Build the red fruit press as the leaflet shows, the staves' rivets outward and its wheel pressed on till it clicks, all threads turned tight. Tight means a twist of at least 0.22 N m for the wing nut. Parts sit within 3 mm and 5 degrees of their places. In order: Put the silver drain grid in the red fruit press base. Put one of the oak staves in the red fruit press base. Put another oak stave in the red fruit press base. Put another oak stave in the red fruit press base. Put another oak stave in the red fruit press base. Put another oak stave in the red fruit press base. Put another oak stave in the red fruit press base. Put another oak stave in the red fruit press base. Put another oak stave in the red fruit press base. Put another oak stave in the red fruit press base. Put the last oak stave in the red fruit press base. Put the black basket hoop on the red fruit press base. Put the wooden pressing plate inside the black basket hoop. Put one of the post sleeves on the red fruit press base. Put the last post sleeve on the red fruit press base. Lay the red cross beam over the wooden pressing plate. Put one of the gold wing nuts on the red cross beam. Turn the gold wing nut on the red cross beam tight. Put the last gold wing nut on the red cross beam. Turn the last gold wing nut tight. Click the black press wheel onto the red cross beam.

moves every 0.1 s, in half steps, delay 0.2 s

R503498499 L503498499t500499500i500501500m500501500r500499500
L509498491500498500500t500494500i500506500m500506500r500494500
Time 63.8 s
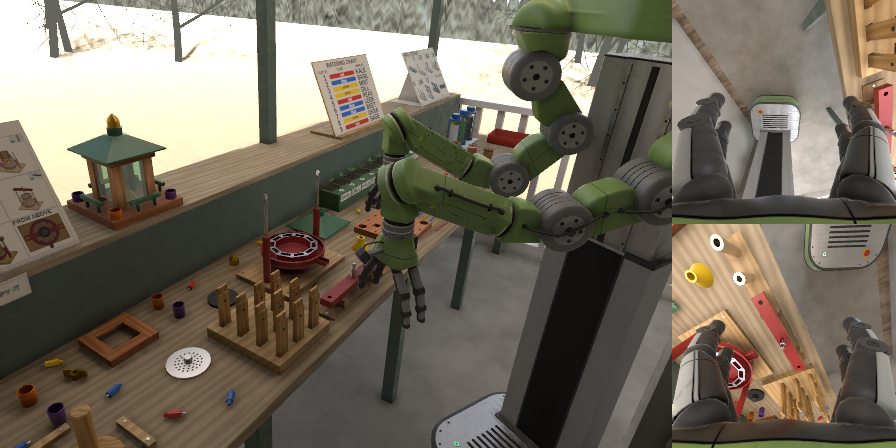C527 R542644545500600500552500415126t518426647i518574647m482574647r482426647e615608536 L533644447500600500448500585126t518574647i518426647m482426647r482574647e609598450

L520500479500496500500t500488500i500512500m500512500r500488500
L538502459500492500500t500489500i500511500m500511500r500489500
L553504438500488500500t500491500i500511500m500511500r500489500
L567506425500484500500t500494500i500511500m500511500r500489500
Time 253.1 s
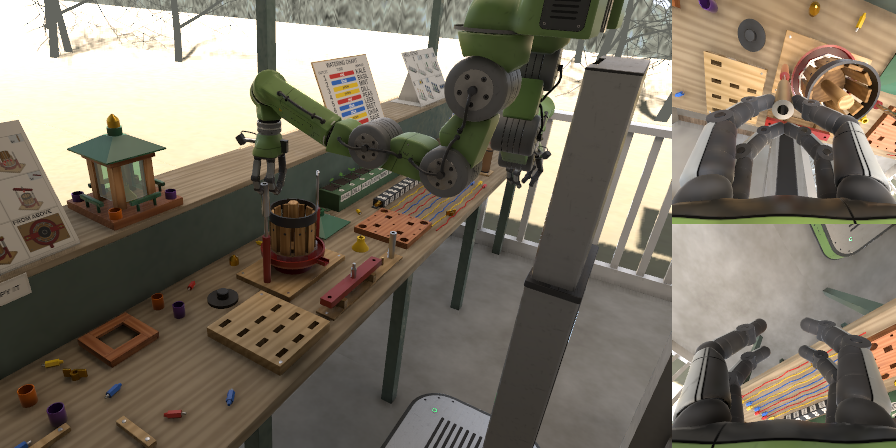C527 R668649636500600500407500463037t519474646i518526646m482525646r482475646e633603570 L462626537501600498532502595015t518514646i518483646m482495645r482506645e525580497

L500550496t500490496i500515495m500513494r500487494
L499538497t500488495i500518493m500516492r500484492
L501526498t500490496i500515495m500513494r500487494
L501512498t500497499i500505498m500504498r500496498
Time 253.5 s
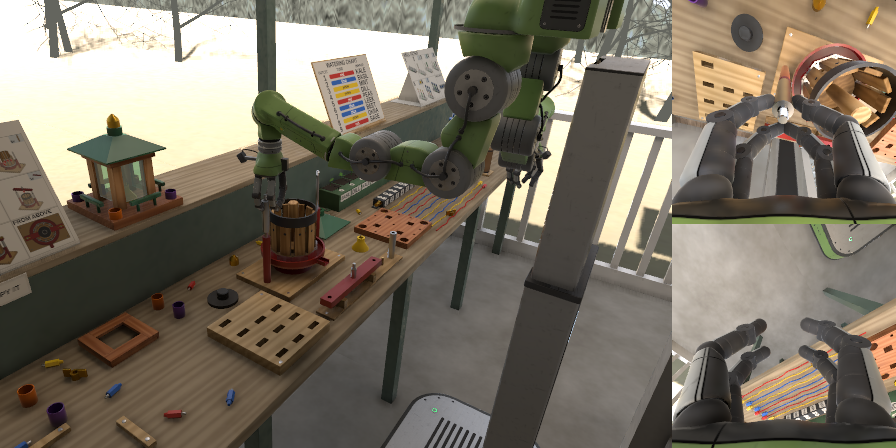C527 R669649636500600500407500463037t519474646i518526646m482525646r482475646e633603570 L462637537501600498532502595016t518515646i518483646m482495646r482506645e526586496

L502504496500500500500t500501500i500499500m500499500r500501500
Lt500502500i500498500m500499500r500501500
Lt500502500i500498500m500498500r500502500
Lt500502500i500497500m500498500r500502500
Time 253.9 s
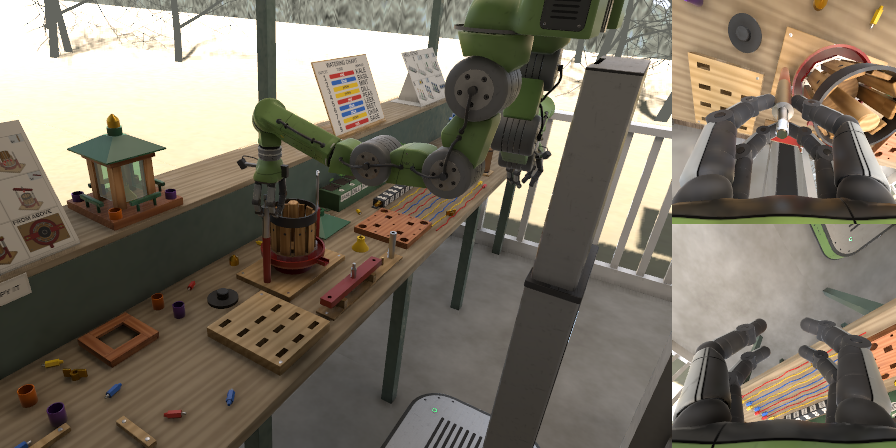C527 R669649636500600500407500463037t519474646i518526646m482525646r482475646e633603570 L462641537500600498532502595018t518516647i518482646m482493646r482507646e526588496

Lt500505500i500494500m500493500r500507500
Lt500508500i500491500m500485500r500514500
Lt500505500i500494501r500513501
Li500498501m500490501r500509501
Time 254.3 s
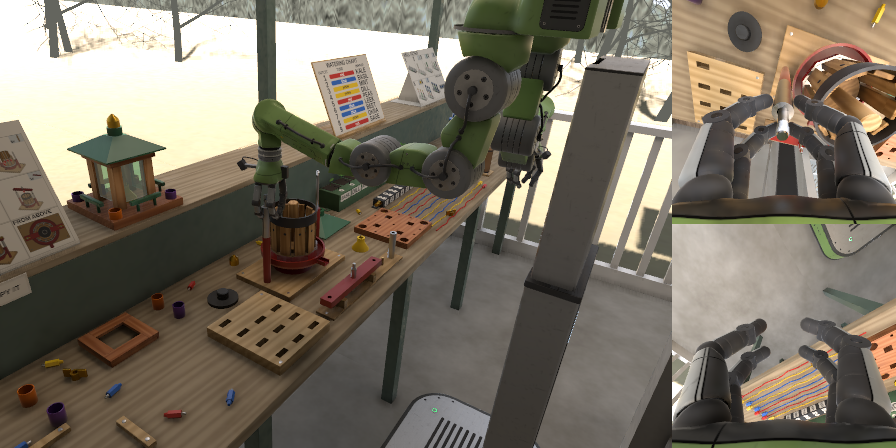C527 R668649636500600500407500463037t519474646i518526646m482525646r482475646e633603570 L462641537501600498532502595024t518519647i518479646m482491646r482510646e526588496

L501496498i500502501
L501482498i500503500r500502500
L499462497m500499500
L499436497
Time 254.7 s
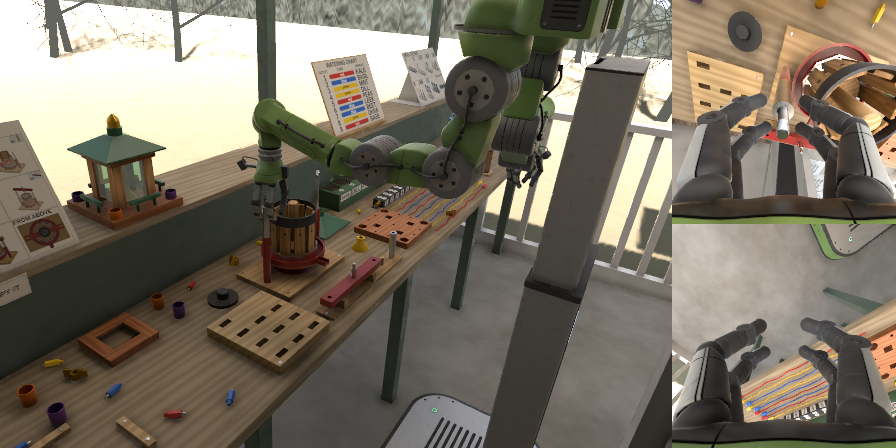C527 R669649636500600500407500463037t519474646i518526646m482525646r482475646e633603570 L463641537500600498532502595034t518524647i518474647m482477647r482523647e526588496

L501418498
L509420500500504500500
L520436506498508499500t500501500i500499500m500499500r500502500
L537470515498514499500
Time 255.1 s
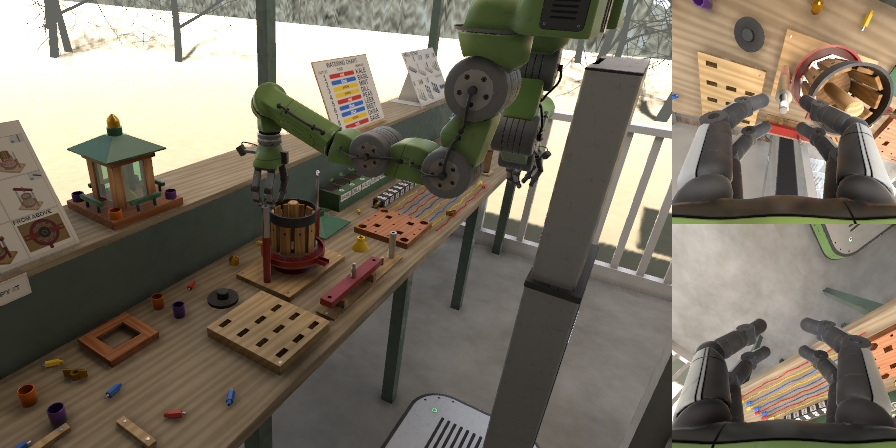C527 R668649636500600500407500463037t519474646i518526646m482525646r482475646e633603570 L462629537500600498532501595032t518524647i518476647m482476647r482524646e526582497

L554500522500522500500r500501500
L573526529500530500500
L587540537501536498500
L596548542501540498500
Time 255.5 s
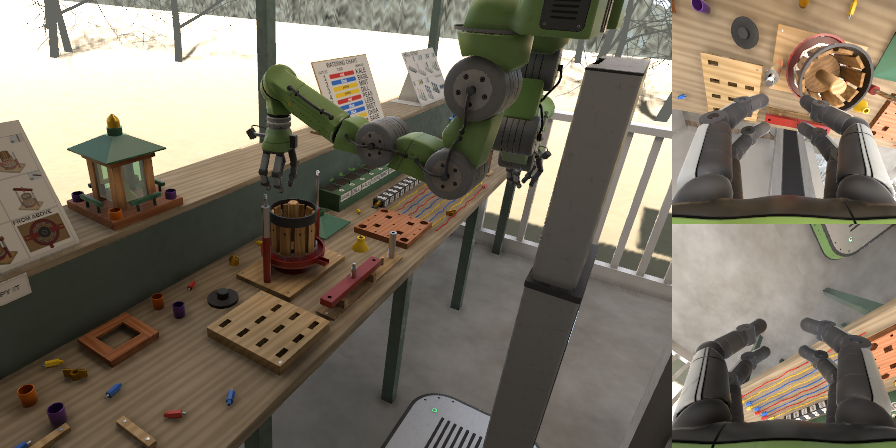C527 R668649636500600500407500463037t519474646i518526646m482525646r482475646e633603570 L469622540500600498541502591034t518525647i518475647m482475647r482525647e530578497

L596550542501540498500
L596548542501540498500
L596550542501540498500
L597550542501540498500
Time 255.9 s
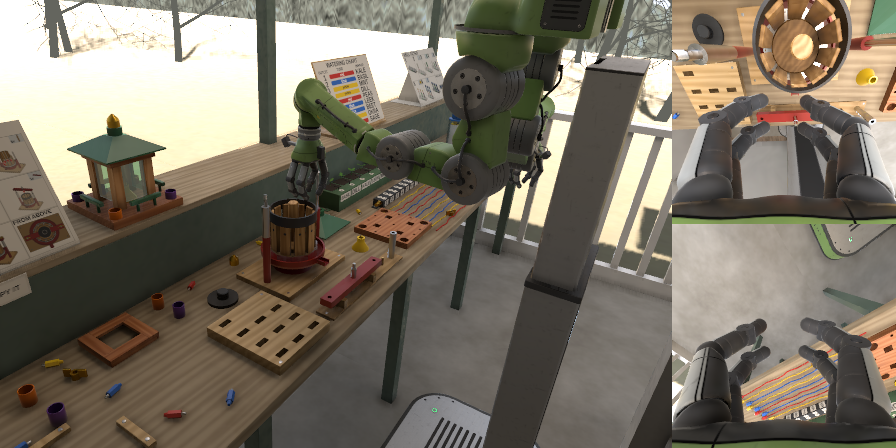C527 R669649636500600500407500463037t519474646i518526646m482525646r482475646e633603570 L491632550499600498567502574034t518525647i518475647m482475647r482525647e544587496

L597550542501540498500
L596548542503540499500
L597548540503540499500
L597550540501540498500
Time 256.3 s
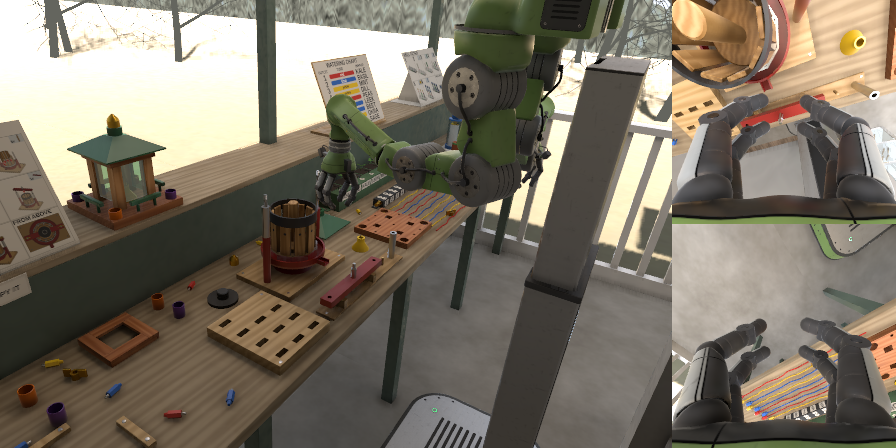C527 R669649636500600500407500463037t519474646i518526646m482525646r482475646e633603570 L509642559499600498584502554034t518525647i518475647m482475647r482525647e551591496

L597548542501540498500
L597548542503540499500
L595546543503540499500
L588544540503538499500
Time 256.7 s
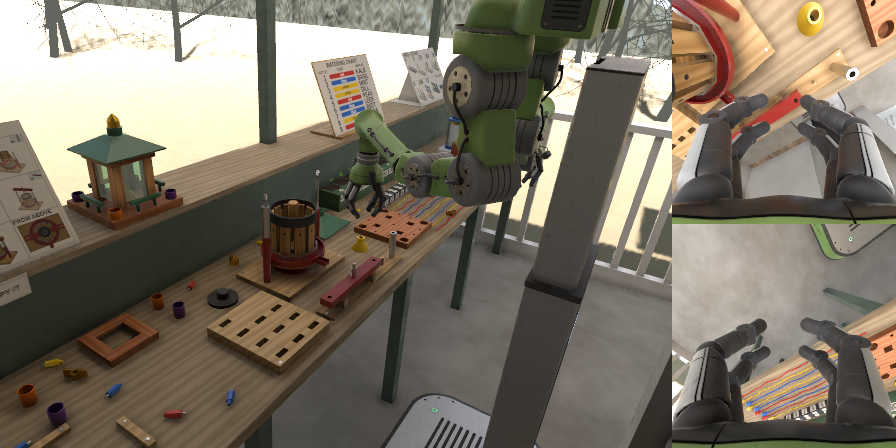C527 R669649636500600500407500463037t519474646i518526646m482525646r482475646e633603570 L532653569499600499597501524034t518525647i518475647m482475647r482525647e559597498

L577542534504532497500
L558544524502524496500
L534546513501514498500
L515542506503506499500
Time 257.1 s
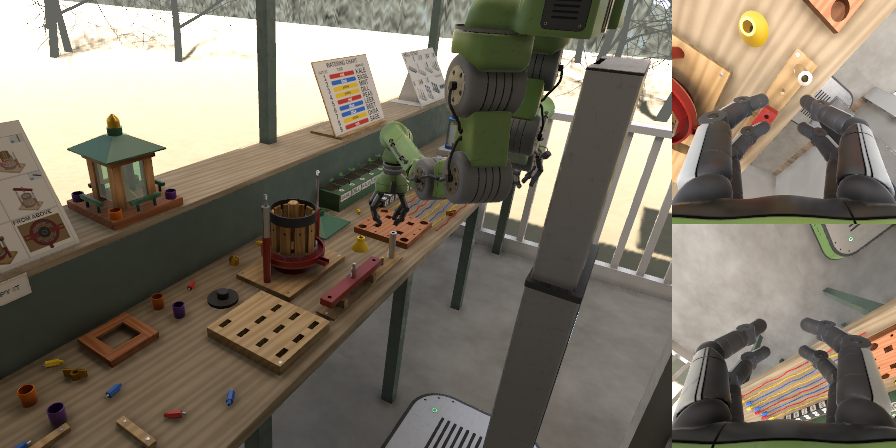C527 R669649636500600500407500463037t519474646i518526646m482525646r482475646e633603570 L548662577499600499600501501034t518525647i518475647m482475647r482525647e563599501

L504532500
L499518497
hold
hold
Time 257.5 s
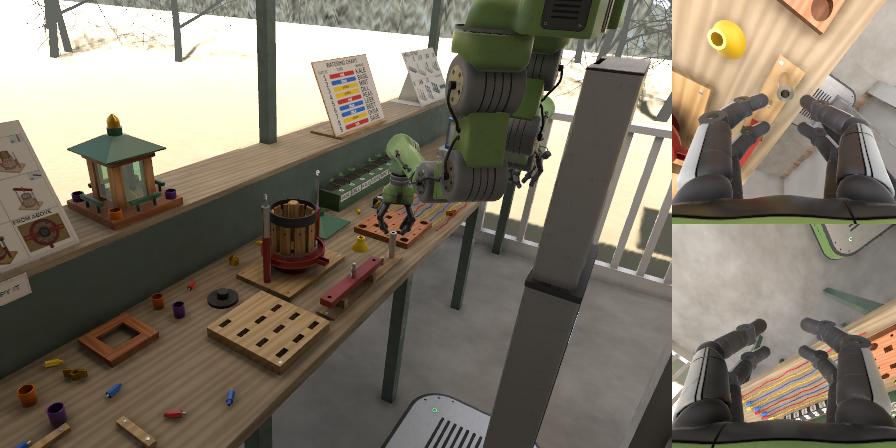C527 R669649636500600500407500463037t519474646i518526646m482525646r482475646e633603570 L553671579500600500600500494034t518525647i518475647m482475647r482525647e564602503

hold
hold
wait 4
L500516500
L502530501
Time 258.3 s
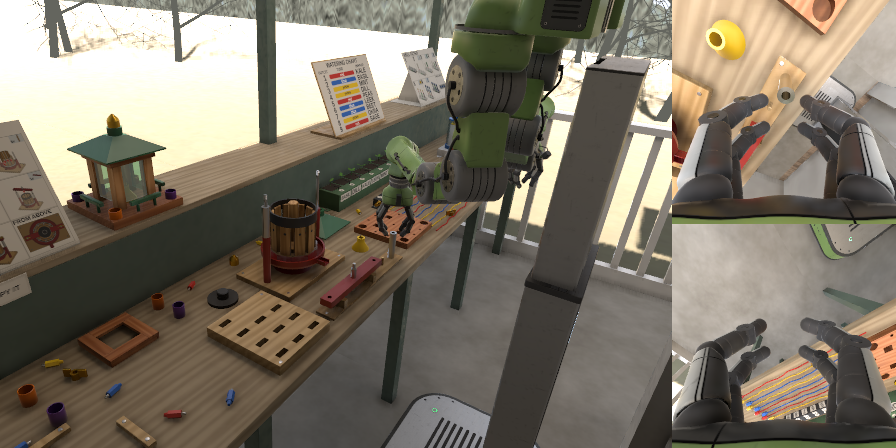C527 R669649636500600500407500463037t519474646i518526646m482525646r482475646e633603570 L552671579500600500600500494034t518525647i518475647m482475647r482525647e564603502

L503536499
L501530498500500500500
L499520497
hold
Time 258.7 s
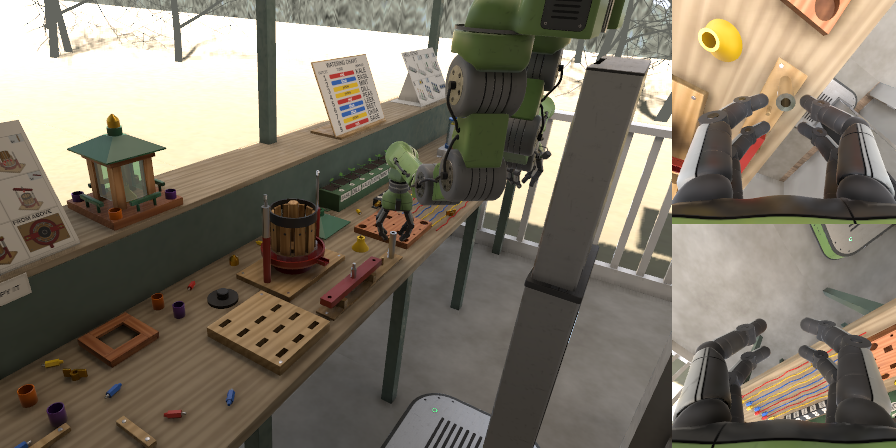C527 R669649636500600500407500463037t519474646i518526646m482525646r482475646e633603570 L553677579500600500600500494034t518525647i518475647m482475647r482525647e564604503

hold
L502498496t500497500i500503500m500503500r500497500
Lt500495500i500506500m500505500r500495500
Lt500495500m500505500
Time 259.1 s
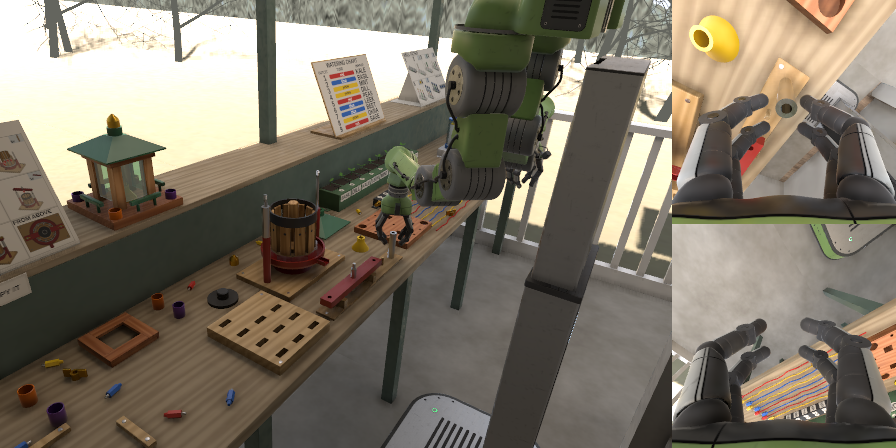C527 R669649636500600500407500463037t519474646i518526646m482525646r482475646e633603570 L552679579500600500600500494034t518525647i518475647m482475647r482525647e563604504

Lt500495500i500506500m500505500r500495500
Lt500495500i500506500m500505500r500495500
Lt500495500i500506500m500505500r500495500
Lt500499500i500503500m500505500r500495500
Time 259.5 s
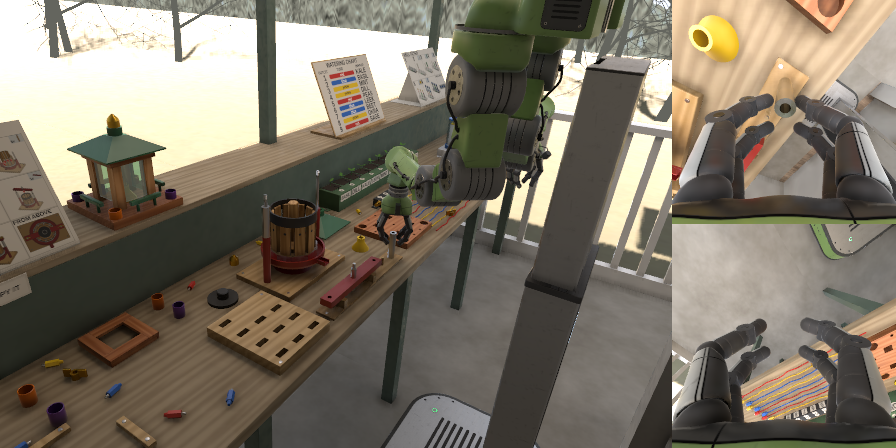C527 R669649636500600500407500463037t519474646i518526646m482525646r482475646e633603570 L553679579500600500600500494021t518518647i518481647m482481647r482519647e564605504

Li500501499m500506500r500495500
Lm500506500r500495500
Lm500506500r500495500
Lm500506500r500495500
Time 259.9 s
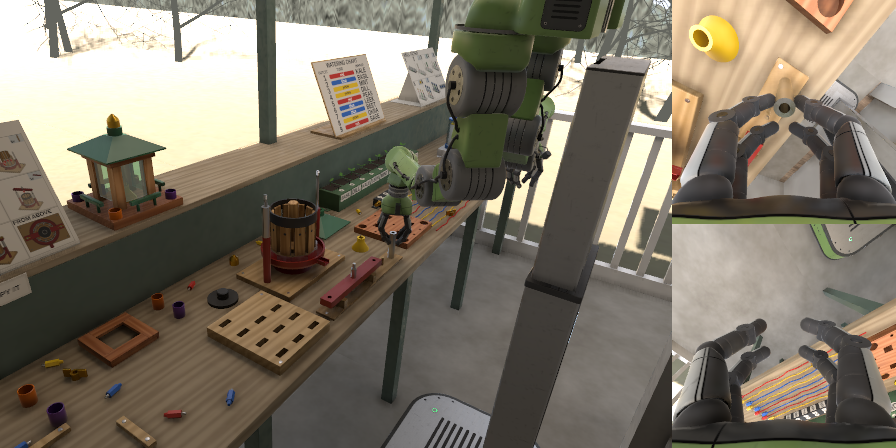C527 R669649636500600500407500463037t519474646i518526646m482525646r482475646e633603570 L553679579500600500600500494019t518518647i518483647m482488647r482513647e564605504

Lm500506500r500495500
Lr500495500
Lt500495498i500506498m500505497r500496498
Lt500489496i500515494m500514492r500487493
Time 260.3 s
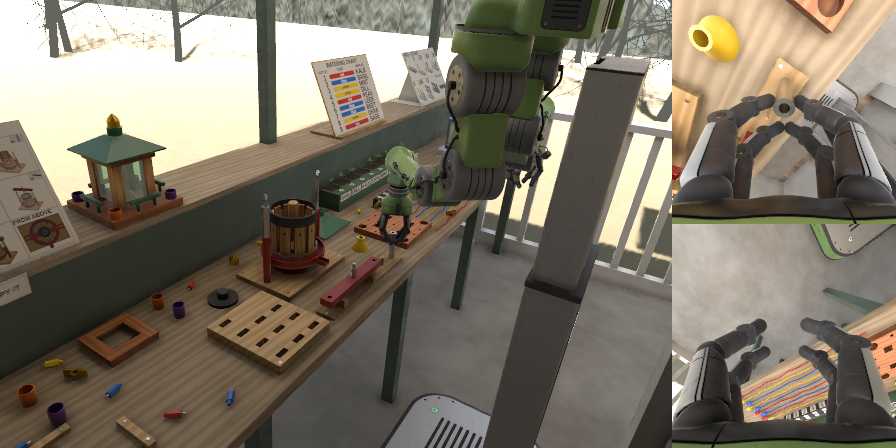C527 R669649636500600500407500463037t519474646i518526646m482525646r482475646e633603570 L553679579500600500600500494019t518517647i518483647m482494647r482508647e564605504

Lt500483493i500523490m500522487r500479488
L501496498t500483492i500525488m500523486r500477487
L501482498
L499462497
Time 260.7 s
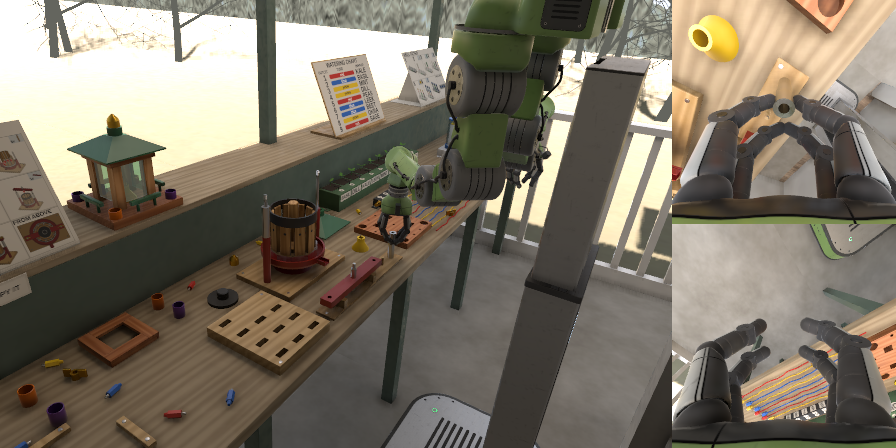C527 R669649636500600500407500463037t519474646i518526646m482525646r482475646e633603570 L553679579500600500600500494015t518515646i518484646m482496646r482506646e564605504

L499436497t500484493m500522487
L496414498
L487398500500496500500
L474392498498490499500
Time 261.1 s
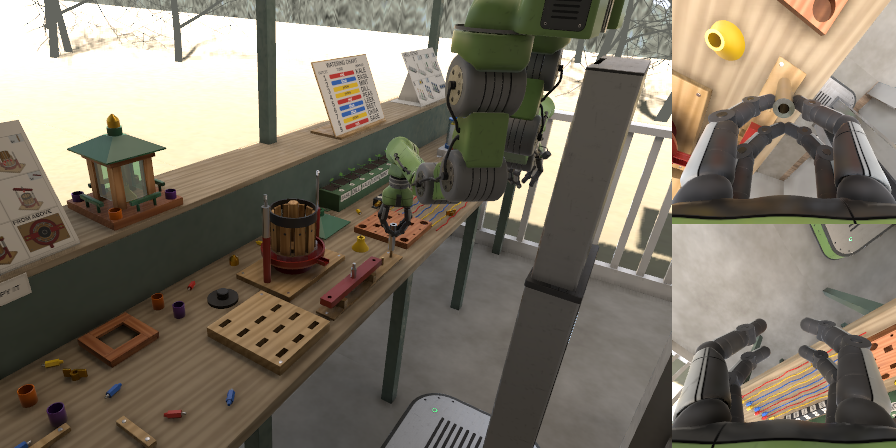C527 R669649636500600500407500463037t519474646i518526646m482525646r482475646e633603570 L552667579500600500600500494014t518515646i518484646m482496646r482506646e564601502

L455396499498480499500
L438404501497474501500
L425412501497470501500
L418416502498466499500
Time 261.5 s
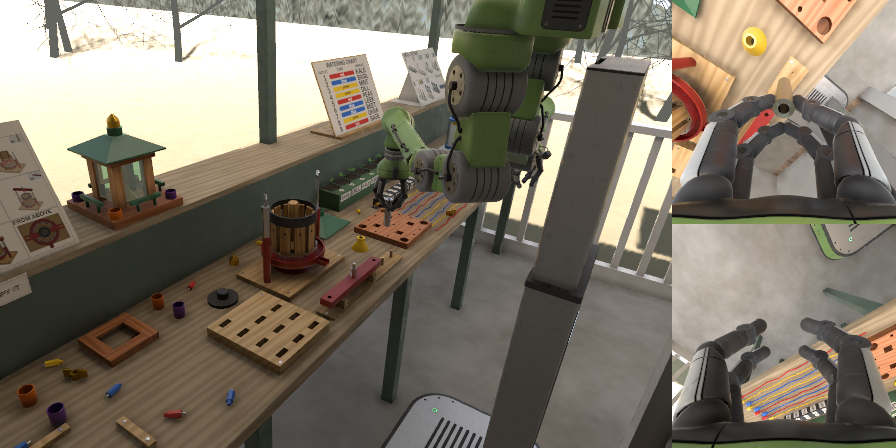C527 R669649636500600500407500463037t519474646i518526646m482525646r482475646e633603570 L546648579500600501600500504014t518515646i518484646m482496646r482506646e562595503

L416418501500466500500
L416418501499466502500
L416420501499466502500
L416420501499464502500
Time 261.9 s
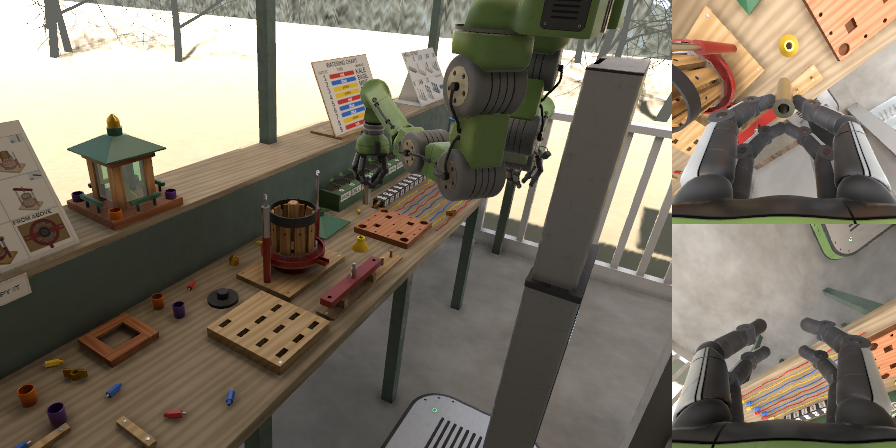C527 R668649636500600500407500463037t519474646i518526646m482525646r482475646e633603570 L529631580500600500596499527014t518515646i518484646m482496646r482506646e555586508

L416420501500466500500
L419420500500466500500
L428428500499470502500
L439440499501474503500
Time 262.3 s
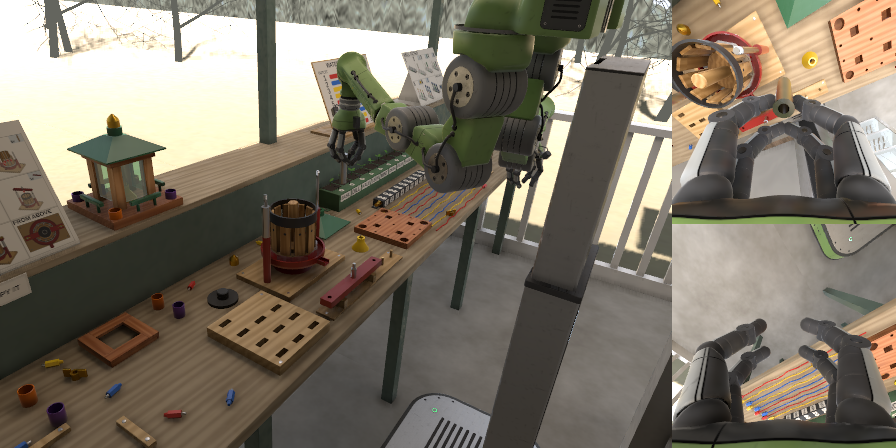C527 R669649636500600500407500463037t519474646i518526646m482525646r482475646e633603570 L509613581501600500585499553014t518515646i518484646m482496646r482506646e543571516

L454460498501482503500
L470482498500488500500
Re499502502 L484506496500494500500e492496502
L495518497502496501500
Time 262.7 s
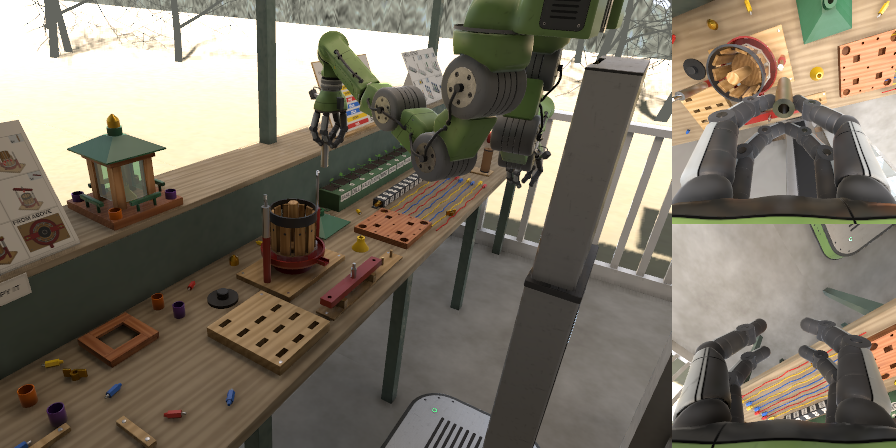C527 R668649636500600500407500463037t519474646i518526646m482525646r482475646e633603570 L499604581500600499577500564014t518515646i518484646m482496646r482506646e538564518

L500516496
hold
hold
hold
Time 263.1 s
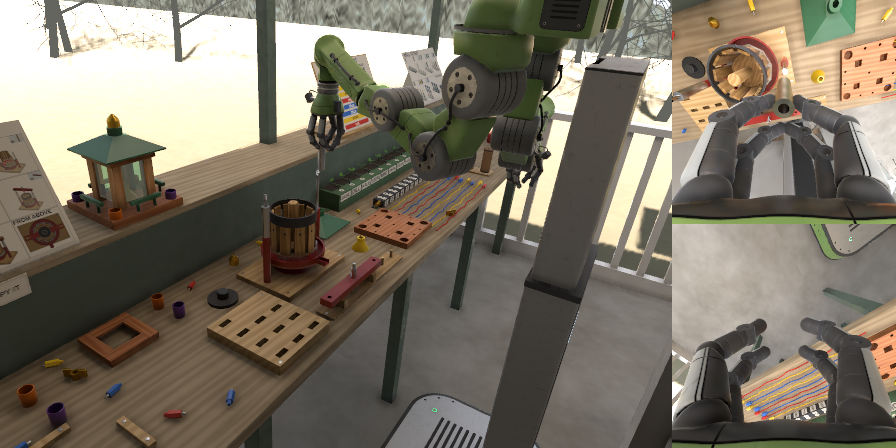C527 R669649636500600500407500463037t519474646i518526646m482525646r482475646e633603570 L497607581500600500575500566014t518515646i518484646m482496646r482506646e537565519

hold
L494502506
L487504516497500501500
L487504516
L490508511
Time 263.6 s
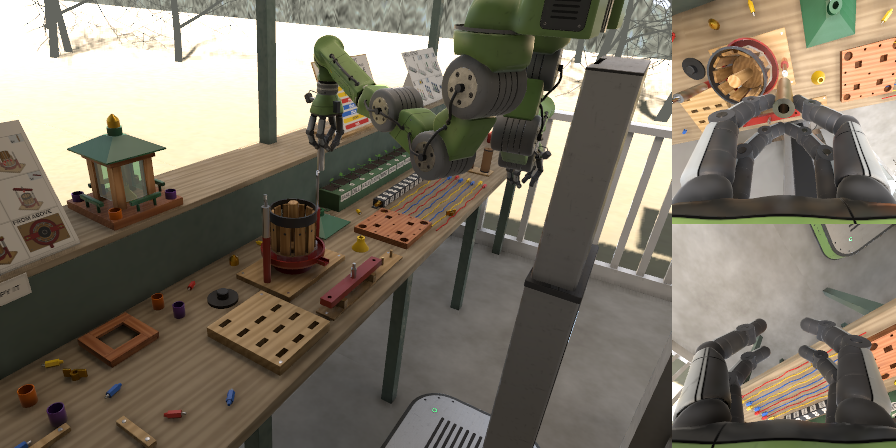C527 R669649636500600500407500463037t519474646i518526646m482525646r482475646e633603570 L496608583500600499575500566014t518515646i518484646m482496646r482506646e537565519

L496512503
L499510497
L500508496
L502508496
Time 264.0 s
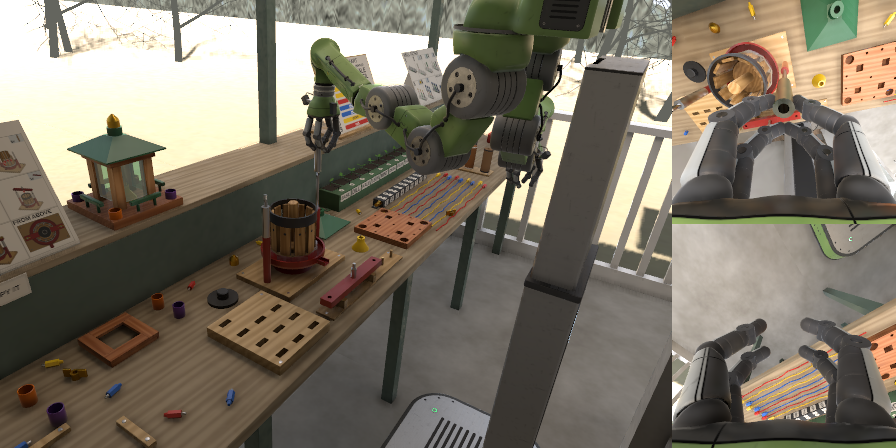C527 R668649636500600500407500463037t519474646i518526646m482525646r482475646e633603570 L495610585500600498575501566014t518515646i518484646m482496646r482506646e535565522

L502506496
hold
hold
hold
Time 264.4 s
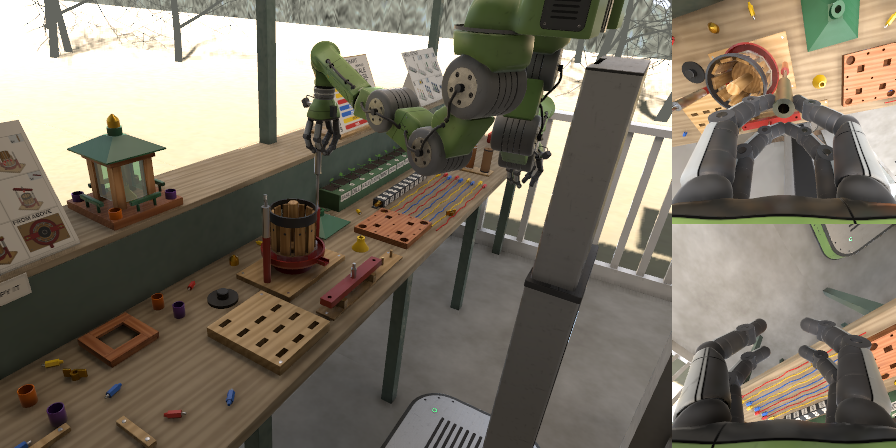C527 R669649636500600500407500463037t519474646i518526646m482525646r482475646e633603570 L495611585500600498575501566014t518515646i518484646m482496646r482506646e535566522

hold
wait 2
L503498495
hold
hold
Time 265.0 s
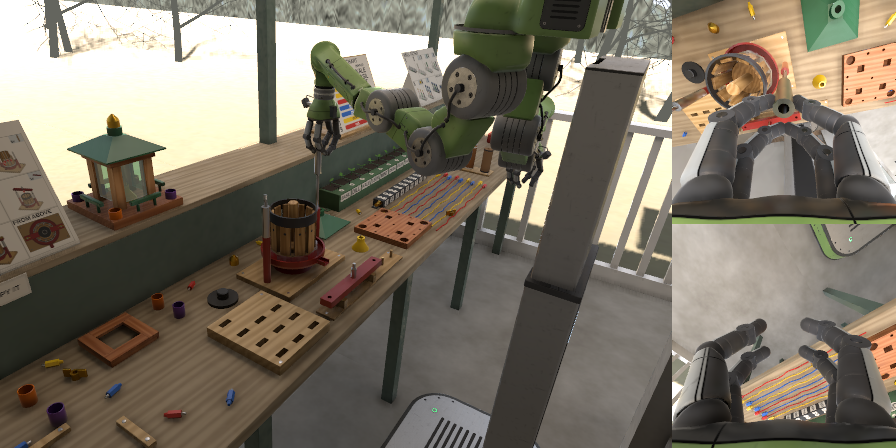C527 R669649636500600500407500463037t519474646i518526646m482525646r482475646e633603570 L495611585500600499575501566014t518515646i518484646m482496646r482506646e535566522

hold
L499512497
L500528496
R502500496 L502544496
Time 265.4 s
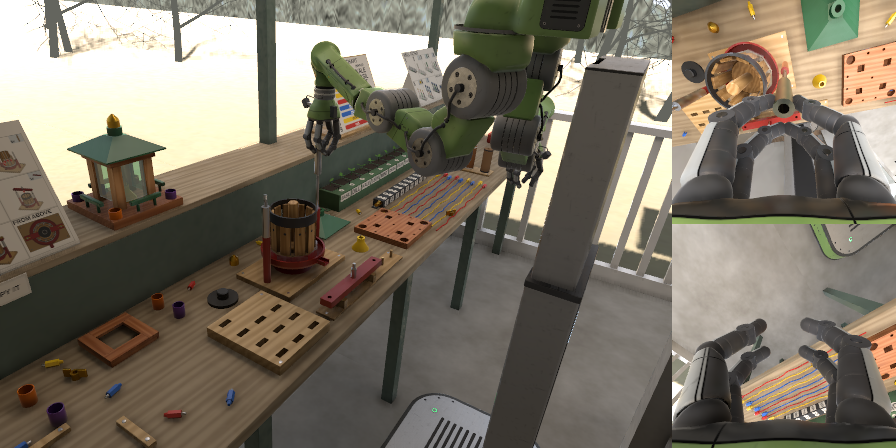C527 R669649636500600500407500463037t519474646i518526646m482525646r482475646e633603570 L495612585500600499575501566014t518515646i518484646m482496646r482506646e535567522

L500550496500500500500
R501498498 L502554496
L499552497
L501554498
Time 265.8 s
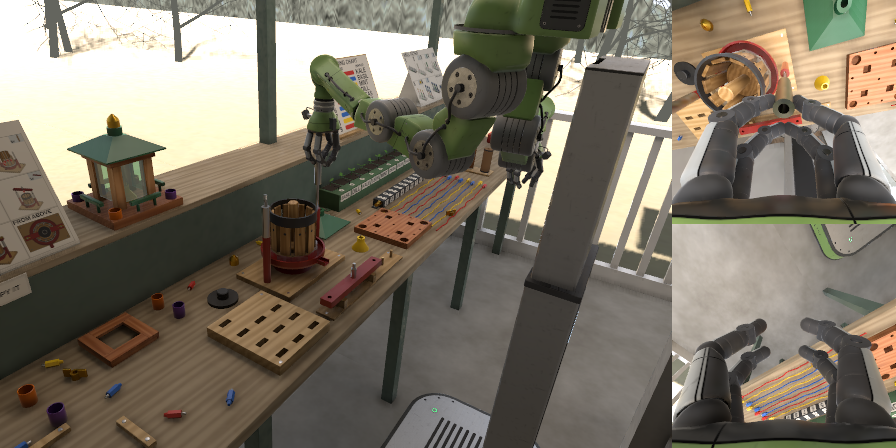C527 R669649636500600500407500463037t519474646i518526646m482525646r482475646e633603570 L495623585500600498575501566014t518515646i518484646m482496646r482506646e535574522

L502554496
L502552496
L502548496
L499538497
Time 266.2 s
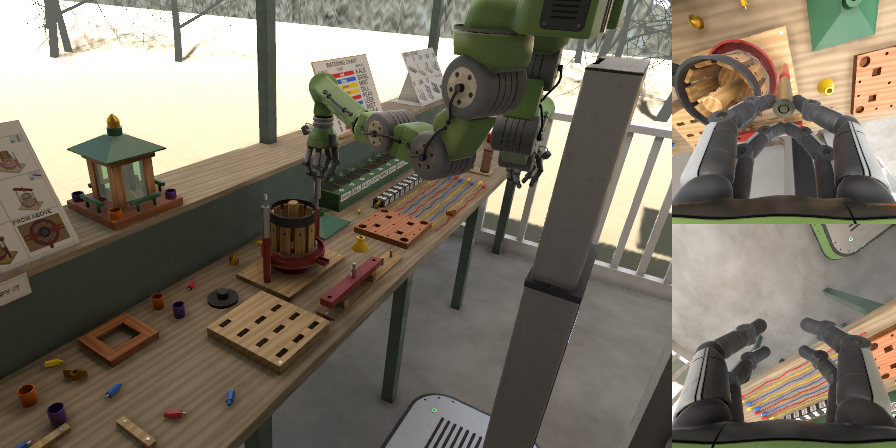C527 R669649636500600500407500463037t519474646i518526646m482525646r482475646e633603570 L495633585500600498575501566014t518515646i518484646m482496646r482506646e536579521

L499526497
L501512498
L502502496
hold
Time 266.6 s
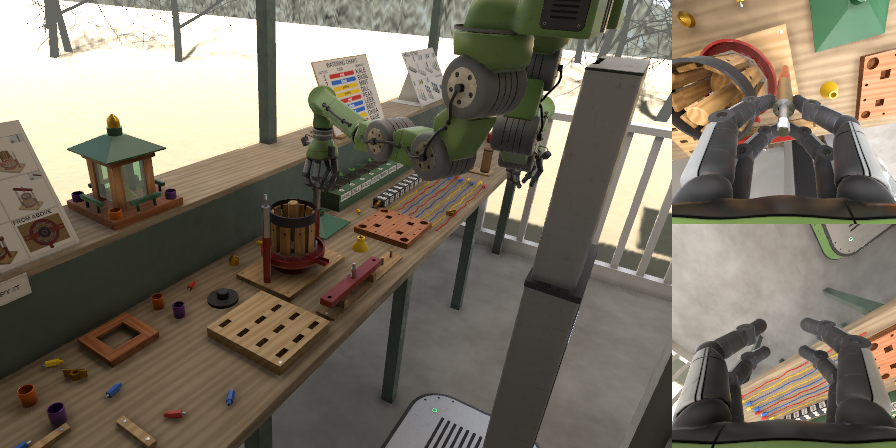C527 R669649636500600500407500463037t519474646i518526646m482525646r482475646e633603570 L495640585500600498575501566014t518515646i518484646m482496646r482506646e536583521

hold
hold
hold
R500498496
R500496496
